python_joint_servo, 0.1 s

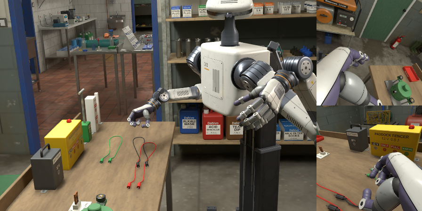R joints -45 34 25 135 66 -32 23, 370 -279 135, 33 65 -69, 94 -27 20, 13, tips 18 27 106, 17 67 108, 6 43 74, -10 40 66, -21 39 60. L joints -33 48 90 136 79 -87 85, 326 492 426, 73 -44 -52, -46 -88 11, 96, tips 15 12 123, 21 -106 124, 4 -106 125, -13 -107 122, -28 -104 102. Torso joints 788. Base. Camera 949 1422 782, -36 -89 -29, -92 38 -4
right.servo_j([-0.786, 0.602, 0.428, 2.348, 1.151, -0.566, 0.399])
right.gripper.move(0.013)
right.move_thumb(0.018, 0.027, 0.106)
right.move_index(0.017, 0.067, 0.108)
right.move_middle(0.006, 0.043, 0.074)
right.move_ring(-0.010, 0.040, 0.066)
right.move_little(-0.021, 0.039, 0.060)
left.servo_j([-0.570, 0.832, 1.564, 2.376, 1.385, -1.522, 1.484])
left.gripper.move(0.096)
left.move_thumb(0.015, 0.012, 0.123)
left.move_index(0.021, -0.106, 0.124)
left.move_middle(0.004, -0.106, 0.125)
left.move_ring(-0.013, -0.107, 0.122)
left.move_little(-0.028, -0.104, 0.102)
torso.move(0.788)
base.move(0.000, 0.000, 0.000)

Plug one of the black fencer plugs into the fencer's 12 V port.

right.servo_j([-0.831, 0.606, 0.467, 2.350, 1.243, -0.625, 0.469])
right.move_middle(0.006, 0.044, 0.075)
right.move_ring(-0.010, 0.040, 0.067)
